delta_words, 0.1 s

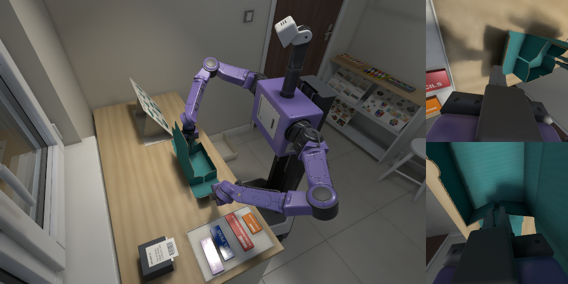R -115 932 944, -1 100 0, -91 -1 -41, 14. L 27 931 618, -22 85 48, -34 -53 78, 0. Base. Camera 1746, 1 69 73, 100 -2 0

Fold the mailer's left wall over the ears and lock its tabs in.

R left 1 down 5 away 1 tipaway 0 open 1 L left 11 up 1 away 23 tipaway 4 tipleft 2 B500500500
